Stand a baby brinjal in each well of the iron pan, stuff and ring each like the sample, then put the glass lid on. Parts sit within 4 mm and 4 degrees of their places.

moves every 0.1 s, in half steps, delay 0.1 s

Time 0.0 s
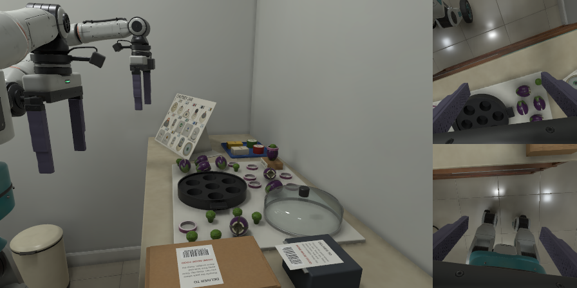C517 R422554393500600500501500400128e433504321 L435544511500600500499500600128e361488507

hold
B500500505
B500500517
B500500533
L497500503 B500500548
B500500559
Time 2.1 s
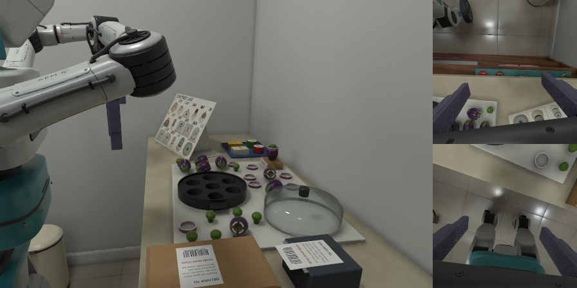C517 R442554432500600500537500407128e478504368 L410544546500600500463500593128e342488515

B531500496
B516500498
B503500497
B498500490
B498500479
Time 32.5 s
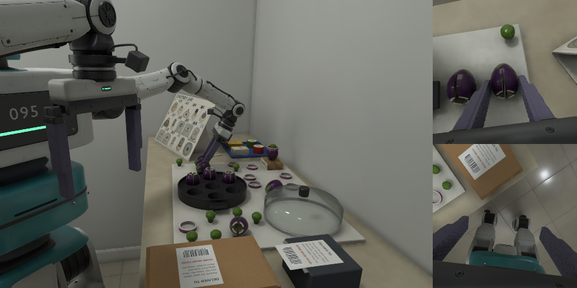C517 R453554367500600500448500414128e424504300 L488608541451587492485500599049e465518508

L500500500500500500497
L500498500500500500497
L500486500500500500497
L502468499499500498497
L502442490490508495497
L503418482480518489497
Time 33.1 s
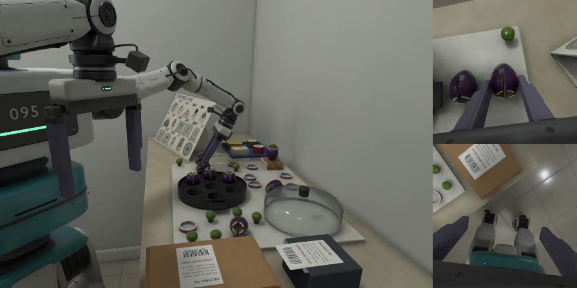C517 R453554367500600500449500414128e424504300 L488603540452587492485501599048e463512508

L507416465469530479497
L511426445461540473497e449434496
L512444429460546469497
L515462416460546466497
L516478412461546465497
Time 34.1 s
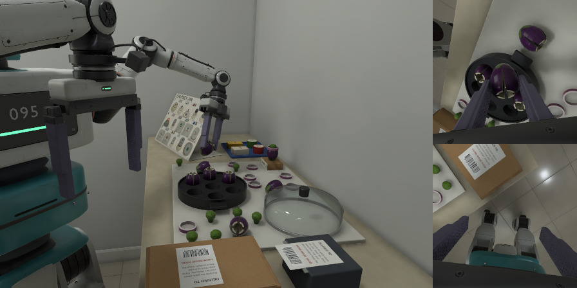C517 R453554367500600500449500414128e424504300 L495582501489590458572537558048e433497512

L515510410475542453497
L513518414478542450497
L511532424483534456497
L510542438488526465497
L507542462493516480497
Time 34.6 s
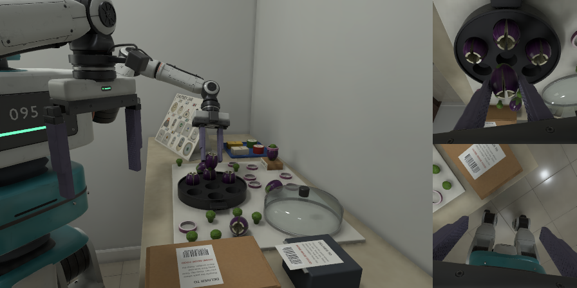C517 R453554367500600500449500414128e424504300 L499586480506581442597509523048e424506516

L504538483498506491497
L500522494500502497497
L500506500500500500497
L498500501500500500497
L498500501500500500497
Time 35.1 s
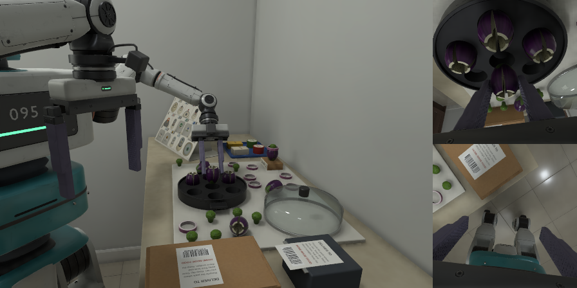C517 R453554367500600500449500414128e424504300 L500594474510579439599500515048e424511517

L500500500500500500497
L500508500500500500497
L500520500500500500497
L500528500499500498497e511504501
L502530499499500498497
L500526500500500500497
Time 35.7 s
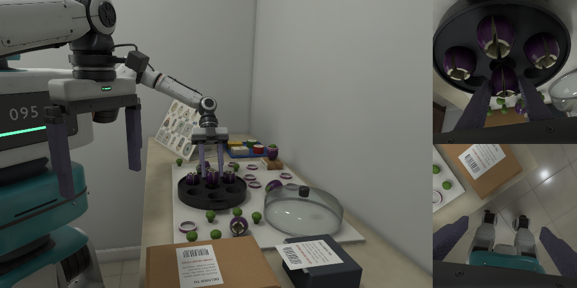C517 R453554367500600500449500414128e424504300 L500599474510578439599499515048e426512518

L501522502500500500508
L500514500
L500506500
L500502500
hold
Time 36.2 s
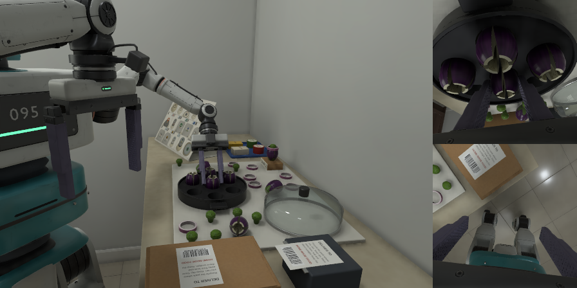C517 R453554367500600500449500414128e424504300 L500603474510578438599499515054e427514518

hold
hold
hold
L500486500
L501470502500498503504
L511456501501494507500
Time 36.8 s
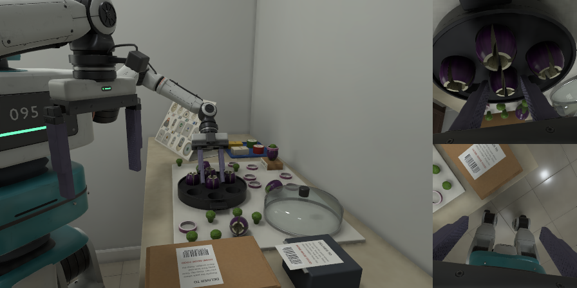C517 R453554367500600500449500414128e424504300 L500600474510578439599500516056e426513518

L524452500503488513500
L541466502509474526500
L557484501513460539500
L565496502517450544500
L566502503520446544500
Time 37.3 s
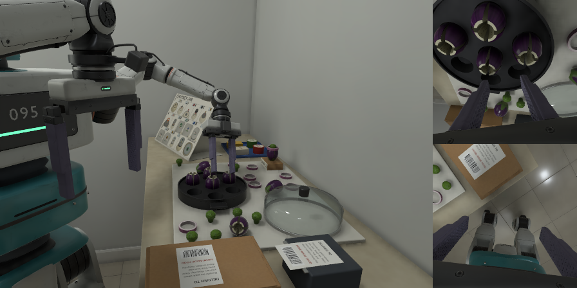C517 R453554367500600500449500414128e424504300 L512592474503586449587523544056e440508515

L565504505521444543500
L564506503523442541500
L564506503524440537500
L565506505526442533500
L562504504526444530500
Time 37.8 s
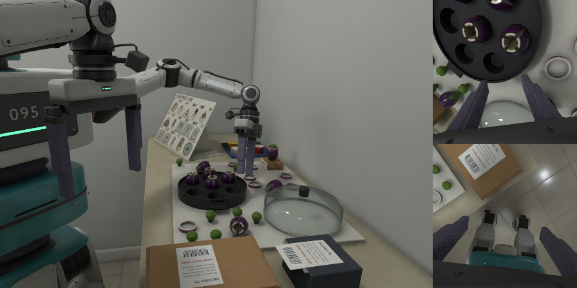C517 R453554367500600500449500414128e424504300 L530594476491594468538533586060e462519509

L559504507526442527500
L559506510528440523500e583624434
L561504506530442522500e589580410
L559500501530448519500
L555498500527456516500
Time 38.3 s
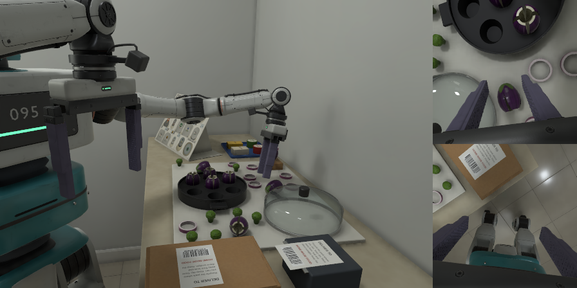C517 R453554367500600500449500414128e424504300 L545596477480597485481511597060e485545489

L549496502521470509500
L542496503513486502500
L528496505506496498500
L514496504
hold
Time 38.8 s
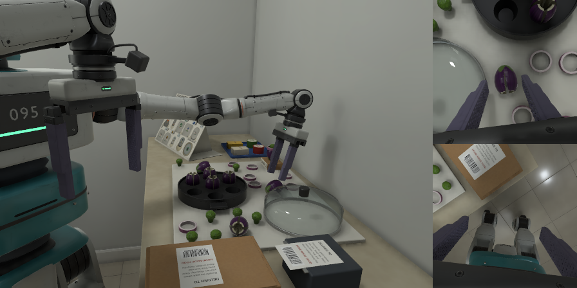C517 R453554367500600500449500414128e424504300 L553596477476597491466500594060e495540474

hold
L503498500
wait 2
L501498502
hold
L502498499
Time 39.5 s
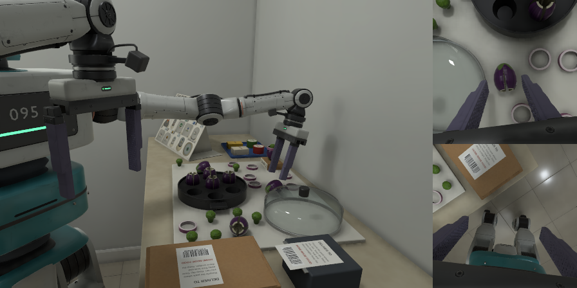C517 R453554367500600500449500414128e424504300 L554595478477597492466500594060e495539474

hold
hold
L500516500500498500500
L500532500500498503500
L500540500
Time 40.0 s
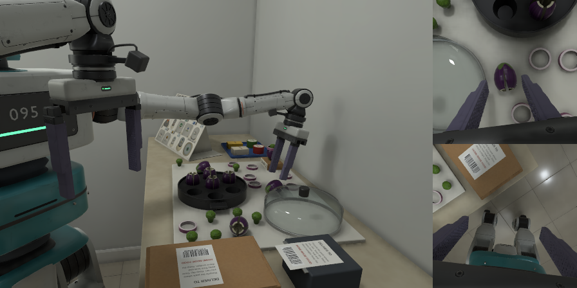C517 R453554367500600500449500414128e424504300 L554597478477597492466500594060e496540473

L502542499500500500497
L500538500500500500497
L500528500500500500497
L500518500500500500497
L500510500500500500497
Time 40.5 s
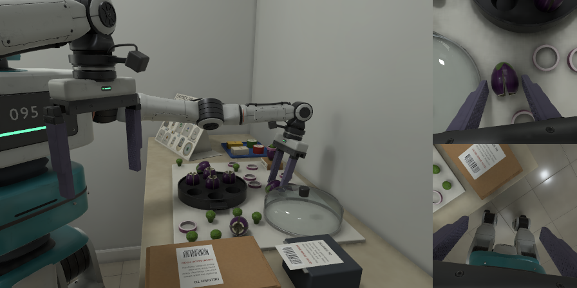C517 R453554367500600500449500414128e424504300 L554606478476597491466500594060e496542471

L500504500500500500497
hold
L500500500502500499497
hold
L501498502500500500497
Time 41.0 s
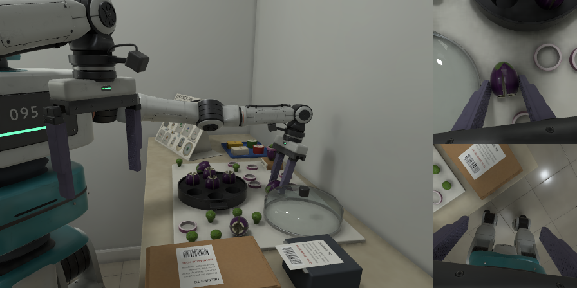C517 R453554367500600500449500414128e424504300 L554608477476597492466499594051e495544472

hold
L500500500500500500497
hold
L500498500500500500497
L500498500500500500497
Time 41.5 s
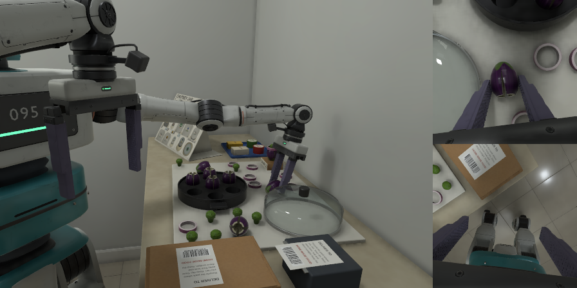C517 R453554367500600500449500414128e424504300 L554608478476597492465499594048e496543472

L500498500500500500497
L500486500500500500497
L497470500497502500497
L489452494488514495497
L478444487478528490497
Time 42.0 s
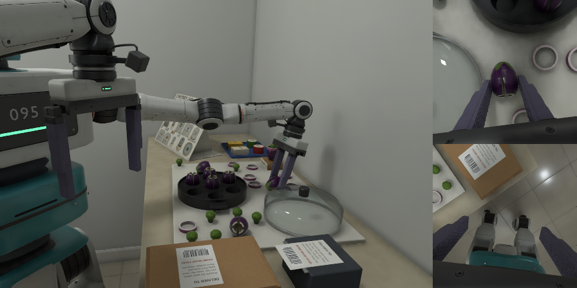C517 R453554367500600500449500414128e424504300 L553601477478597489470504595048e494543476

L463452485469540482497
L452462478462550475497e423504606
L445472476462556472497e410464610
L442478473461556470497e409418600
L441486469463552469500e411376577
